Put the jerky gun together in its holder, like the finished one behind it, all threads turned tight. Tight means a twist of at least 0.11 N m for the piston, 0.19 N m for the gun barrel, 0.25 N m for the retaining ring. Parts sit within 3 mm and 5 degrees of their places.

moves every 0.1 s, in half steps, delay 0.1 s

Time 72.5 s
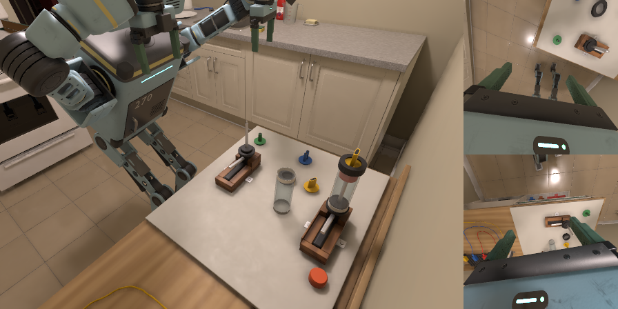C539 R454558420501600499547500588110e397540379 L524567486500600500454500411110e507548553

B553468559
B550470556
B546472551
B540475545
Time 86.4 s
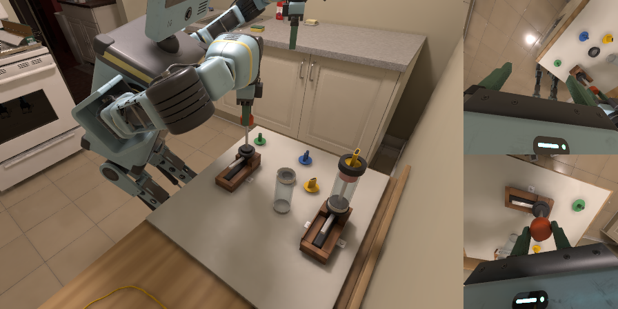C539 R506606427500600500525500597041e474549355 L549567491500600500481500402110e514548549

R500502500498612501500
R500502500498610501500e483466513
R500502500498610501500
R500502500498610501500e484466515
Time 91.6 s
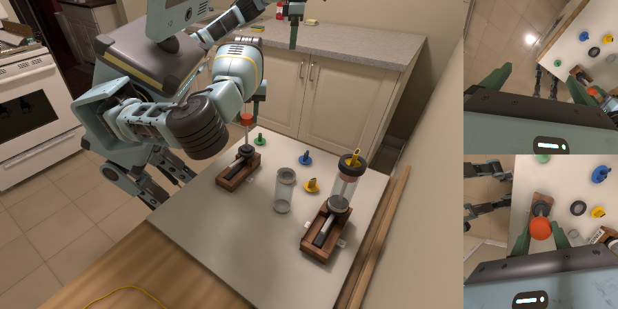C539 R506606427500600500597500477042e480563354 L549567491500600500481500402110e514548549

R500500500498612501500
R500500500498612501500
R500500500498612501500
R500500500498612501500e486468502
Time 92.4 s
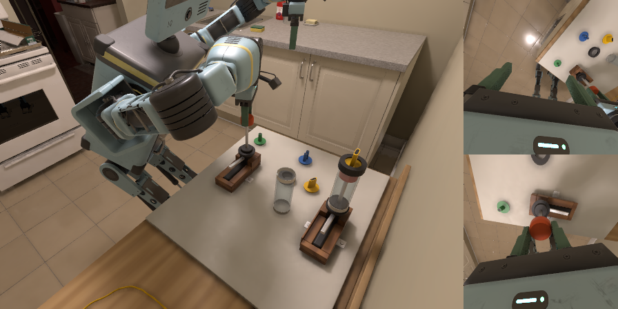C539 R506607427500600501467501406042e475552355 L549567491500600500481500402110e514548549

R500500500498612501500
R500500500498612501500
R500500500499612502500
R500500500499608502500e486466515
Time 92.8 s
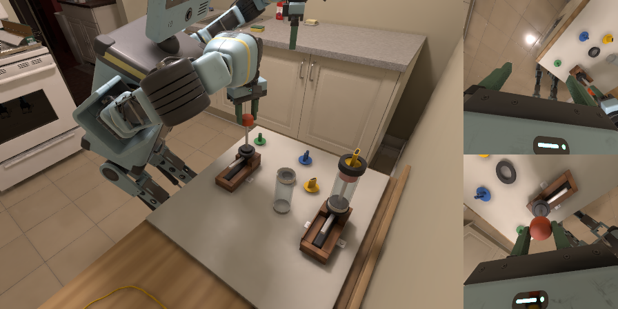C539 R506607427501600501408501461042e472546356 L549567491500600500481500402110e514548549

R498500501499572502500
R498500499499528502500
hold
hold
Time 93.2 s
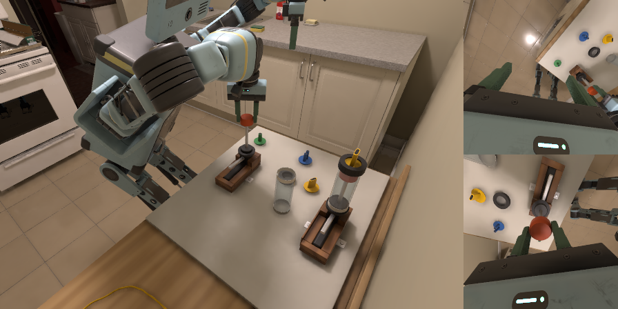C539 R506607427501600500401501512042e470541358 L549567491500600500481500402110e514548549

R498500499501454502512
R498500499501406502500e525546485
R500500500500388500500
R502500499500388500500
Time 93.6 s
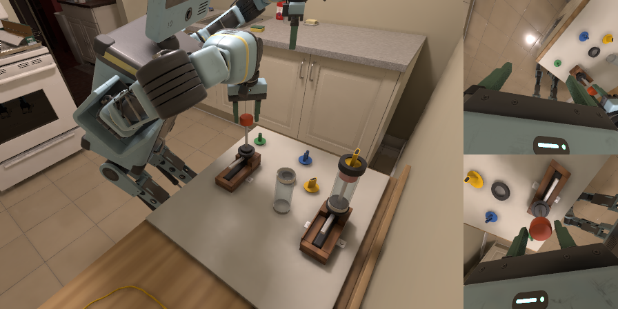C539 R506607427500600500402500479054e472545356 L549567491500600500481500402110e514548549

R500500500500388500500
R500500500502388499500
R500502500502388499500
R500502500500388500500
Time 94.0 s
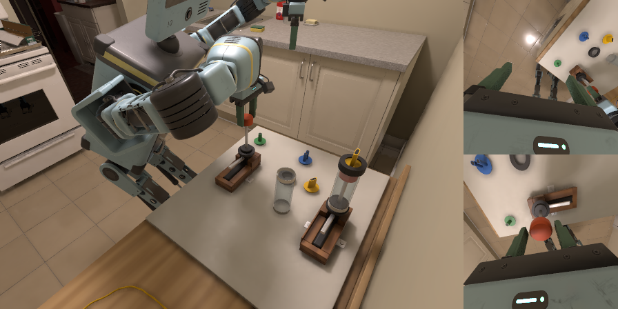C539 R506606427500600500449500414054e476553355 L549568491500600500481500402110e514548549

R500500500500390500500e508518500
R500500500500392500500e504510499
R500500500500392500500
R500500500502388501500e508520500
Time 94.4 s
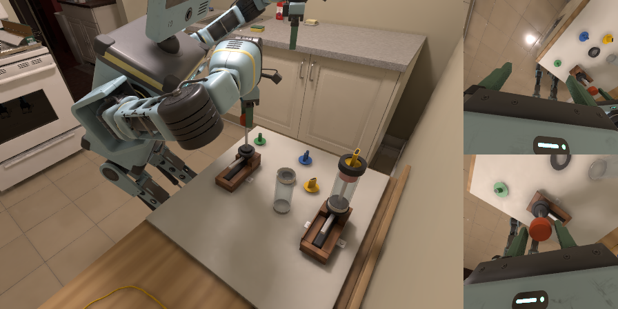C539 R506607427500600500528500404054e478558354 L549568491500600500481500402110e514548549

R502500499502386501500
R500500500502388499500
R500500500500388500500
R500500500500388500500e509520502
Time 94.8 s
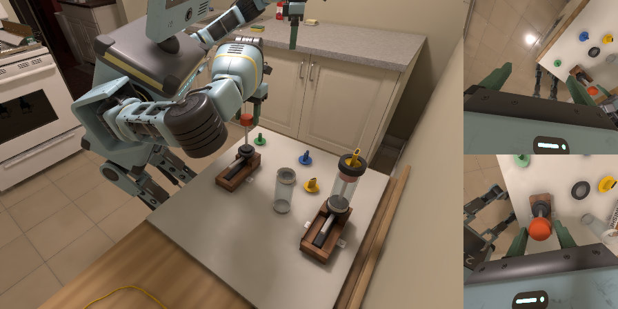C539 R506607427500600500590500456054e480563354 L549567491500600500481500402110e514548549

R500500500502388499500
R499502498502388499500
R500502500500388500500e506518500
R500500500500396500479
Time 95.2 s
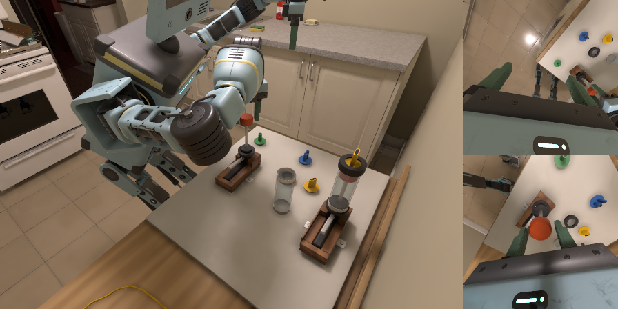C539 R506606427500600500596500527054e482568354 L549567491500600500481500402110e514548549

R501498502500470500500e493480498
R500500500500558500500
R500500500498604501500e487464498
R500500500498612501500
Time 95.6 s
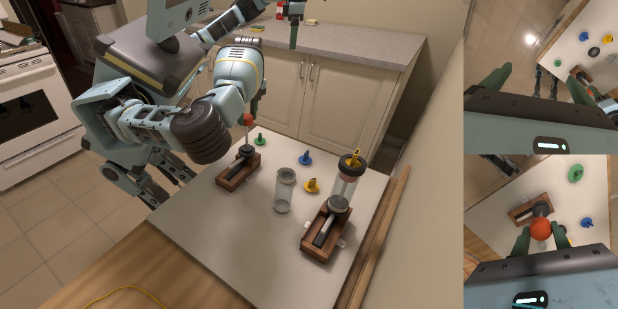C539 R506607427500600500577500564042e481566354 L549567491500600500481500402110e514548549

R500500500498612501500
R498500501500612500500e489476499
R498500501500614500500
R500500500498612501500
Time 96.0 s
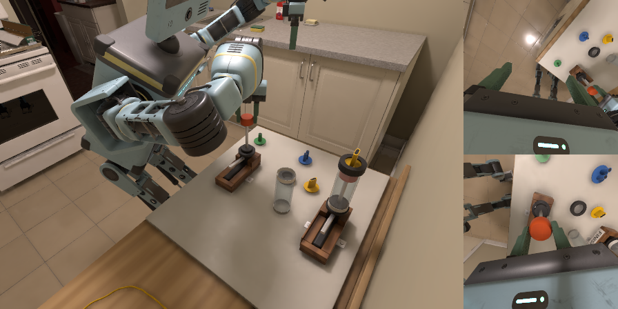C539 R506607427500600500597500477042e479560354 L549568491500600500481500402110e514548549

R500498500499610502500
R500498500500610500500
R500498500500610500500
R500498500498612501500
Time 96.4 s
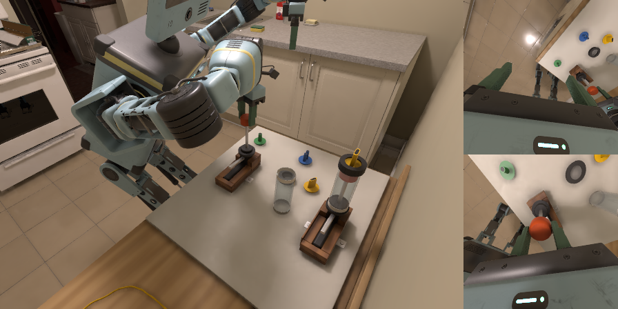C539 R506607427500600500549500413042e477556354 L549568491500600500481500402110e514548549

R500498500498612501500
R500498500498612501500e487470506
R500498500498612501500
R500498500498612501500e486466510
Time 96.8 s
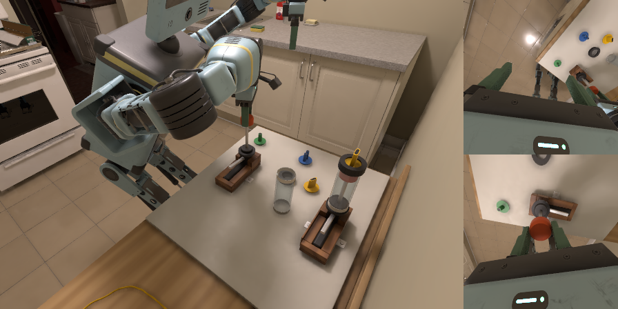C539 R506607427500600501469501405042e475551355 L549568491500600500481500402110e514548549

R500498500498612501500
R498498501498612501500
R498498501499612502500e484464515
R498498501499610502500
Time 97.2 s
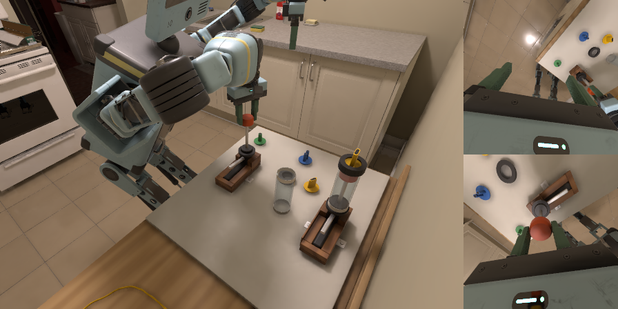C539 R506607427501600501409501459042e472545356 L549568491500600500481500402110e514548549

R498498501499576502500
R500498500499532502500
hold
hold
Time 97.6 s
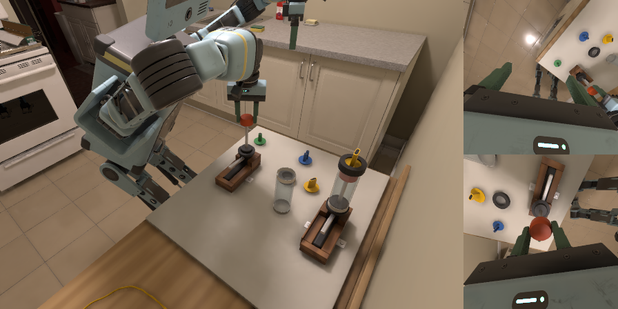C539 R506607427501600500401501512042e470540359 L549567491500600500481500402110e514548549

hold
hold
R498498499
R498496499
R498496501
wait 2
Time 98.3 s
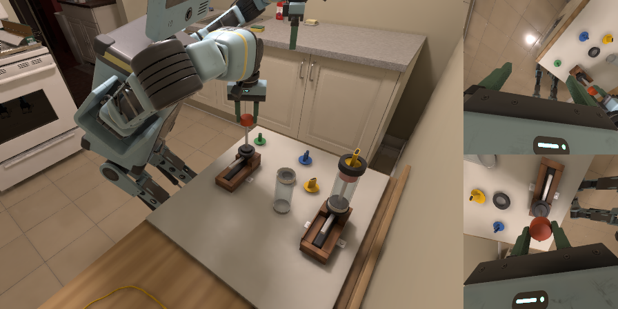C539 R506607426500600500401500513042e470540359 L549568491500600500481500402110e514548549

R498498501501454502512e517532487
R498498501501406502500
R499502498501388502500
R499502498500388500500
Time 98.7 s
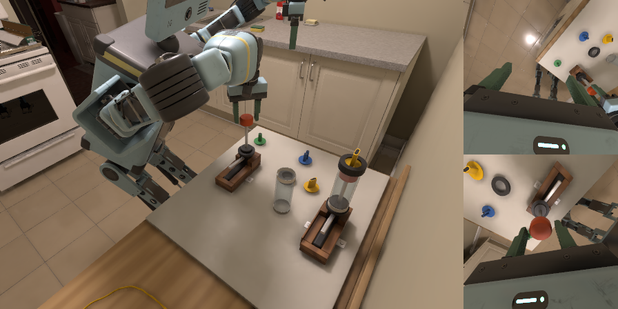C539 R506606427500600500405500469054e472545357 L549567491500600500481500402110e514548549

R500500500502388499500
R500500500502388499500
R500500500500388500500
R500502500500388500500e510522497
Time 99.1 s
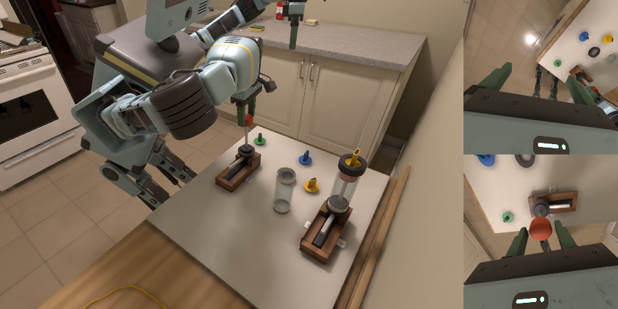C539 R506606427500600500459500409054e476552355 L549567491500600500481500402110e514548549

R500500500500390500500
R500500500502392499500e505516496
R500500500502392499500
R499500498500388500500e508518498
